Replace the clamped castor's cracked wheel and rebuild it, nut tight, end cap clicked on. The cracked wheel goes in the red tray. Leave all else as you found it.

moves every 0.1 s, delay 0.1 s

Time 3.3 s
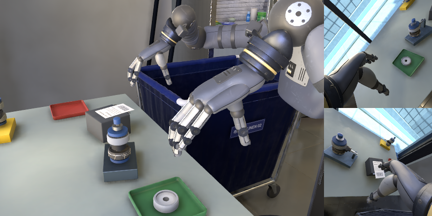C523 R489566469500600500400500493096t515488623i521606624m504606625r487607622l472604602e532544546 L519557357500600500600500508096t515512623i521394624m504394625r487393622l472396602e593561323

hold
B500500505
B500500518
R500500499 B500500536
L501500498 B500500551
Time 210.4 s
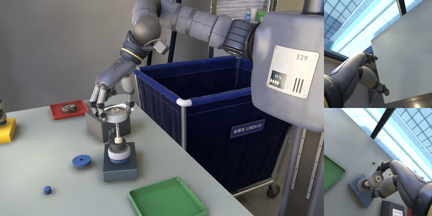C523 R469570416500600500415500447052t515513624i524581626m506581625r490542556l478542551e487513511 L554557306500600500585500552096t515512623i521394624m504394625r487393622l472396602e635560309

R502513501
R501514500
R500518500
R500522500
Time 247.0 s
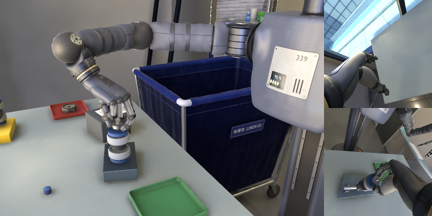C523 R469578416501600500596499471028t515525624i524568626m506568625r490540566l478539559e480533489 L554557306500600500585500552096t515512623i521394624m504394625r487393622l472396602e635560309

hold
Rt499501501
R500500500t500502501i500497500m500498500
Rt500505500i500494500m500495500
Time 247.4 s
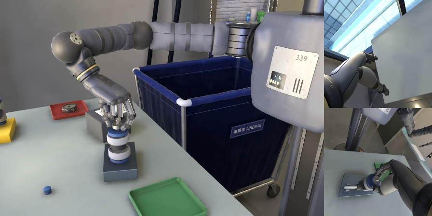C523 R469578416500600500596500472027t515525625i524567626m506567625r490540566l478539559e480532488 L554557306500600500585500552096t515512623i521394624m504394625r487393622l472396602e635560309

R500500501500501501500t500501500
R500500500500502500500i500494500m500495500
R500500500500504500500t500503499i500498499m500499499
R500500500500511500500t501511497i499496498m500497498r500500499l501500499e501496510
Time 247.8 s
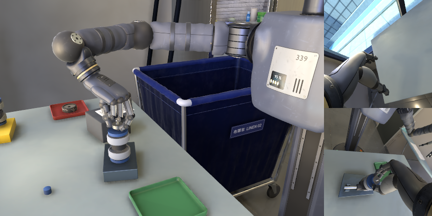C523 R469577416500600500595500470023t515525625i524563626m506563626r490540566l478539559e480532489 L554557306500600500585500552096t515512623i521394624m504394625r487393622l472396602e635560309

R500500501500520500500t502518495i499493497m500495497r500500497l501500497
R500500501500532500500t502520494i498491497m500493497
R500500500500544500500m500492497r500500497l501500497
R501500500500551501500t503518495r500500497l501501497e512495546
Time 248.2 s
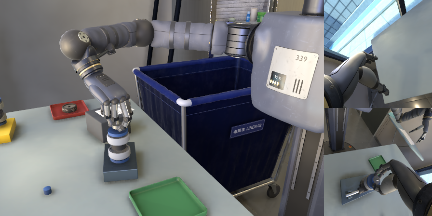C523 R469578416500600501578500438020t514528624i524563625m506563625r490540563l479539557e481532497 L554557306500600500585500552096t515512623i521394624m504394625r487393622l472396602e635560309

R501500500499552501500
R500500500499549500500r500500497l500500498e514488536
R500500500499545500500t504518495l500500498
R501500500500543500500m499492497r500501497e509485516
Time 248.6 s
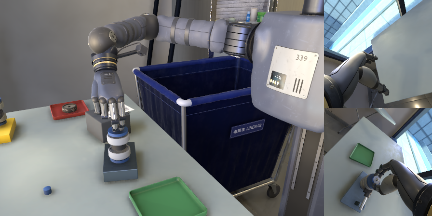C523 R469578417500600500509500400020t514528624i524563625m507563625r490540559l479539553e487527516 L554557306500600500585500552096t515512623i521394624m504394625r487393622l472396602e635560309

R501500499500541500500
R501500499500540500500l500501499
R500500500500540500500e501484496
R500500500500540500500r499501499l500501499
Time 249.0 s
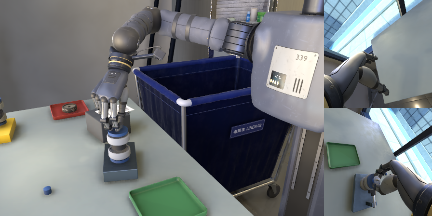C523 R469578417500600500458500409019t514528624i524562625m506563625r491541557l479540552e488523518 L554557306500600500585500552096t515512623i521394624m504394625r487393622l472396602e635560309

R500500499500541500500
R500500499500546500500e491487470
R500500500501551500500t504518495r500501499l500501499
R500500499501553500500
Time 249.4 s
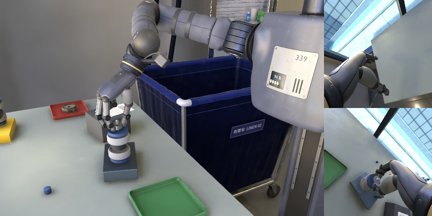C523 R469578417500600499413500451019t514529624i524562625m506563625r490542557l478541551e487518511 L554557306500600500585500552096t515512623i521394624m504394625r487393622l472396602e635560309

R500500499501554500500e490489448
R500500500501554500500
R500500500502554500500e496494447
R500500499502553500500e502487449
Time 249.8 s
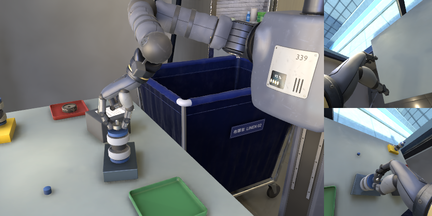C523 R469578417500600499403501526019t515529624i524562625m506563625r490542556l478542551e483514492 L554557306500600500585500552096t515512623i521394624m504394625r487393622l472396602e635560309

R500500499502553500500e509477451
R500499500501553500500e511478456
R500499500501554500500e511485461
R500500500501554499500e510491466
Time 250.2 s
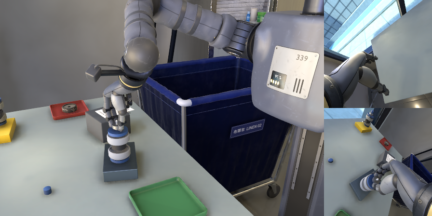C523 R469578417499600499458500591019t515529624i524562625m506563625r490542556l478542551e487505469 L554557306500600500585500552096t515512623i521394624m504394625r487393622l472396602e635560309

R500499499500550499500e509494473
R500499499500532500500
hold
hold
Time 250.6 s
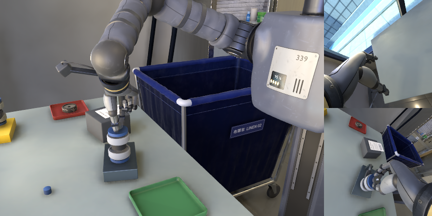C523 R469578417499600500504500600019t515529624i524563625m506564625r490542556l478542551e489504462 L554557306500600500585500552096t515512623i521394624m504394625r487393622l472396602e635560309

hold
R500499499500497499500t502509498i499496499m500495498
R500499499500490499500t499500500i500499500m500499500
R500499500500472499500t500498500i500501500m500501500e503489506
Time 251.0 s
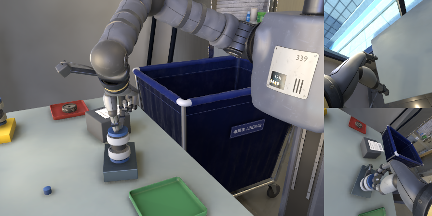C523 R469578416500600500498500600021t515528624i524564625m506564625r490542556l478542551e489504462 L554557306500600500585500552096t515512623i521394624m504394625r487393622l472396602e635560309

R500500500500455500500t500497500i500502500m500503500
R501500500500447500500
R501499500500446500500e501488528
R500499501500446500500
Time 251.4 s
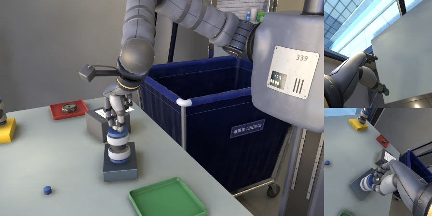C523 R469578416500600500432500574026t515525624i524566626m506567625r490542556l478542551e490498471 L554557306500600500585500552096t515512623i521394624m504394625r487393622l472396602e635560309

R500500501501446500500i500501500r500499502l500499501e495503544
R501501500500446500500t500501500r500499504l500498504
R500501500500446500500r500499503l500499503
R500500500500446500500i500501500r500499506l501499506
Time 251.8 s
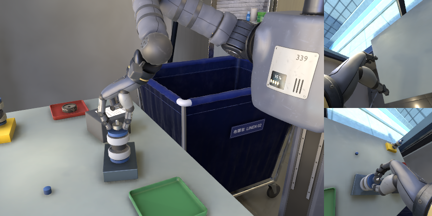C523 R469578416500600500401500513026t515526624i524566626m506567625r490541559l478540553e488499485 L554557306500600500585500552096t515512623i521394624m504394625r487393622l472396602e635560309

R500499500500447500500l501499504e501525556
R500499501500449500500r500499504l501499504
R499500501500452499500r500500502
R499500500499456499500r500500502
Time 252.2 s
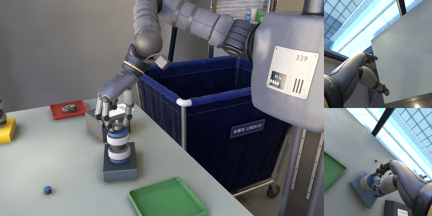C523 R470578417500600501425501433026t515526624i524567626m506567625r490540564l479539558e489509511 L554557306500600500585500552096t515512623i521394624m504394625r487393622l472396602e635560309

R499500500499461499500l500500501e504511518
R499500500499463500500
R499500500500463500500e497523508
R499501500500463500500e493534503
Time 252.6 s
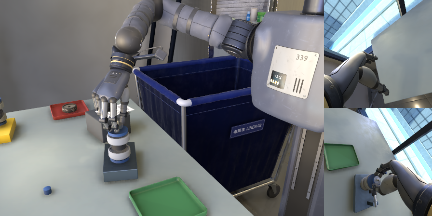C523 R469578416500600500466500406027t515526625i524567626m506567625r490540566l479539559e490513516 L554557306500600500585500552096t515512623i521394624m504394625r487393622l472396602e635560309

R499501500500462500500e491537497
R499500500500457500500e489536488
R500500500500452500500
R500500499500448500500
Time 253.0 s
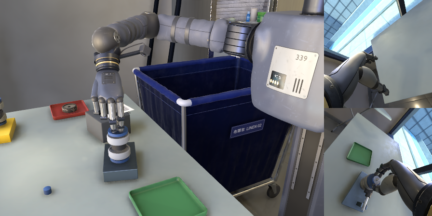C523 R469578417500600500533501406027t515526625i524567626m506567625r490540566l479539559e485530512 L554557306500600500585500552096t515512623i521394624m504394625r487393622l472396602e635560309

R500500499500446500500
R500500499500445500500
R500500500500445500500e491501450
R500499500500461500500
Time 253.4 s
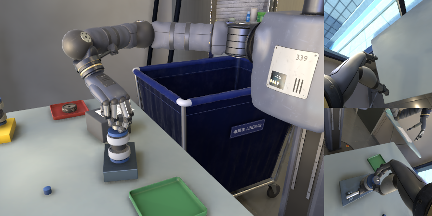C523 R469578416500600499590499457027t515526625i524567626m506567625r490540566l479539559e480533493 L554557306500600500585500552096t515512623i521394624m504394625r487393622l472396602e635560309

R500499499501483500500
R500500501e499495493
hold
R500500501500500501500
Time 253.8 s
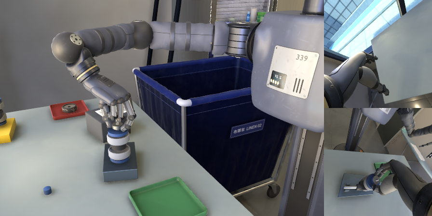C523 R469578417501600500596500472026t515526625i524567626m506567625r490540566l479539559e480532488 L554557306500600500585500552096t515512623i521394624m504394625r487393622l472396602e635560309

hold
Rt500502500i500498500m501499500
Rt500506500i500495500m501495500
R500500500500501500500t500503500i500495500
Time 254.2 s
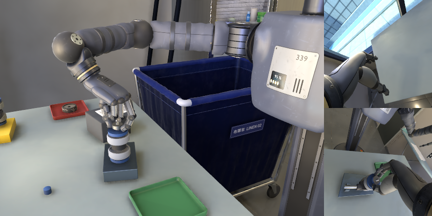C523 R469578416500600500596500472025t515526625i524566626m506567625r490540566l479539559e480532489 L554557306500600500585500552096t515512623i521394624m504394625r487393622l472396602e635560309

R500500500500502500500t500500499i500494500m500495500
R500500500500504500500t500504499i500497499m500499500
R500500500500510500500t501511497i499495498m499497498r500500499l500500499
R499500500500518500500t502518495i499493497m499495497r500500497l501500497
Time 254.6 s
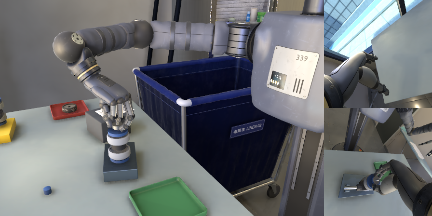C523 R469578416500600500593500464021t514527624i524564626m506563625r490540565l479539559e480532491 L554557306500600500585500552096t515512623i521394624m504394625r487393622l472396602e635560309

R500500500500531500500t502520494i498491497m499493497
R501500500500544500500t503519495m500494498r500500497l501501497e508497541
R501500501500550500500i498490497r500500497l501501498
R501500500500552500500t504518495l500500498
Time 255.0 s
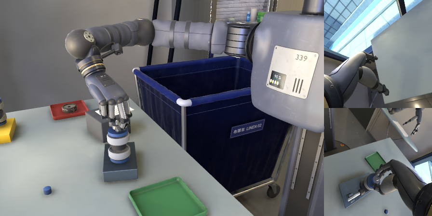C523 R469578416500600501566500425018t513529624i524563625m506562624r490540562l479540556e481532501 L554557306500600500585500552096t515512623i521394624m504394625r487393622l472396602e635560309

R501500500499550500500r500500497l500500498e514488536
R501500500499545501500
R502500500500542500500t505518495r500501497l500501498e510483518
R502500499500541500500
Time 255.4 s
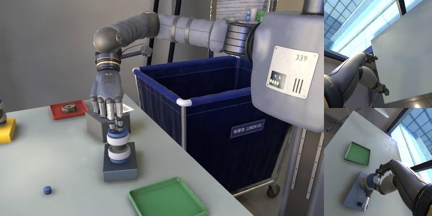C523 R469578417500600500503500400018t513529624i524563625m506562625r490540559l479540553e487527516 L554557306500600500585500552096t515512623i521394624m504394625r487393622l472396602e635560309

R501500499500540500500
R501500499500539500500t506518495r499501499l500501499e501485497
R501500499500540501500
R501500499501541501500
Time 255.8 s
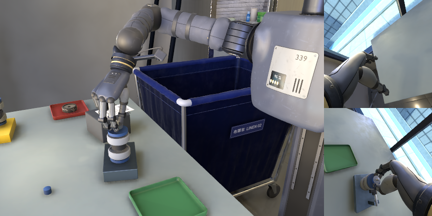C523 R469578417500600499441500419018t513529624i524563625m506562625r490542557l478541552e488520517 L554557306500600500585500552096t515512623i521394624m504394625r487393622l472396602e635560309

R501500499501545500500r500501499l500501499
R501500498501550500500e489485460
R501500498501553501500
R500500498501553501500
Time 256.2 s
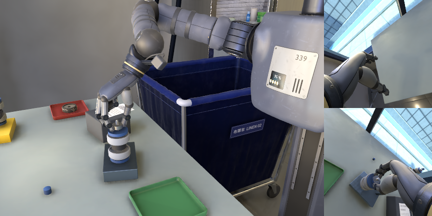C523 R469578417501600499403500477018t513530624i524563625m506562625r490542556l478542551e485515503 L554557306500600500585500552096t515512623i521394624m504394625r487393622l472396602e635560309

R500500498501553501500e493490446
R500500498501553500500
R500500498502553500500e501488448
R499500498502553500500t507518495r500501500e508478450
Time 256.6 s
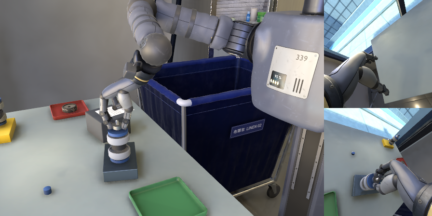C523 R469578417501600499409501542018t513530624i524563625m506562625r490542556l478542551e483513487 L554557306500600500585500552096t515512623i521394624m504394625r487393622l472396602e635560309

R499499499502554500500e511478454
R499499499501554500500e511485460
R499500499501553500500e509492467
R498500499501551500500e508495473
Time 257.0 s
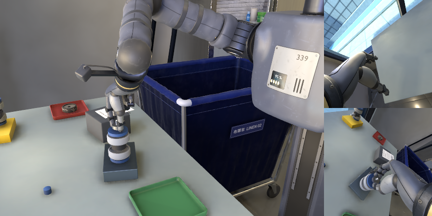C523 R470578417500600499474501597018t514530624i524564625m506562625r490543556l478542551e487505466 L554557306500600500585500552096t515512623i521394624m504394625r487393622l472396602e635560309

R498499499501534500500e506497482
hold
R498499500500503500500
Ri498488496m500493497
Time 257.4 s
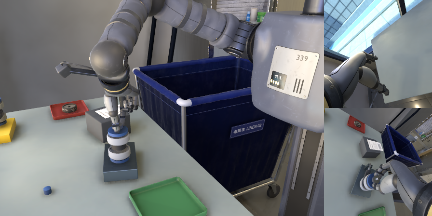C523 R470578416500600500504500600018t514530624i524564626m506562625r490543556l478542551e489504462 L554557306500600500585500552096t515512623i521394624m504394625r487393622l472396602e635560309

hold
R498500500500499500500t505514496i498491497m500495498
R498499500501496500500t502505499i499497499m500498499
R498499500501490500500t500499500i500501500m500501500
R498500500500474500500t500498500i500502500m500502500e503490505
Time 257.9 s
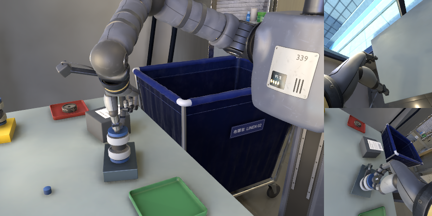C523 R469578416500600500501500600020t514529625i524565626m506563625r490543556l478542551e489503462 L554557306500600500585500552096t515512623i521394624m504394625r487393622l472396602e635560309

R498500500500457500500t500497500i500503500m500503500
R499499500501447500500m500502500
R501499500501445500500t500498500
R501499501500446500500t500499500e501489534
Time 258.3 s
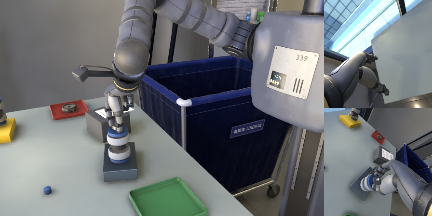C523 R469578416500600500441500581026t514526625i524568626m506566625r490543556l478542551e489498470 L554557306500600500585500552096t515512623i521394624m504394625r487393622l472396602e635560309

R500500501500446499500r500499501l500500501e496500543
R500500500500446500500r500499502
R500500500500446500500m500501500r500500503l501498504
R500500500500446500500t501500500r500499503l500498503e499519556
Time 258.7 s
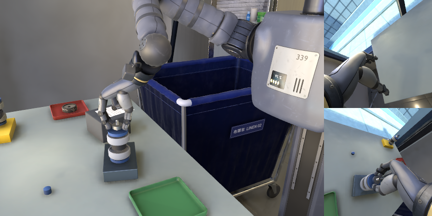C523 R469578416500600500403500524027t514525625i524568626m506567625r490542557l478542552e488499485 L554557306500600500585500552096t515512623i521394624m504394625r487393622l472396602e635560309

R500500501500447500500i500499500l501498505
R500500501500449500500r500497504
R499500501500451500500t500501500r500498504l501499504
R499500500499455499500
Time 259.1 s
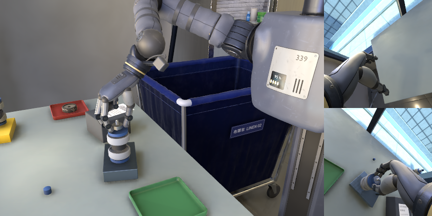C523 R469578416500600501414500449027t515525625i524568626m506567625r490541561l479540557e489506507 L554557306500600500585500552096t515512623i521394624m504394625r487393622l472396602e635560309

R499500500499460499500r500500502
R499500500499464500500r500500502l500500501
R499500500500464500500e497522508
R499500500500463500500r500501501e493532503
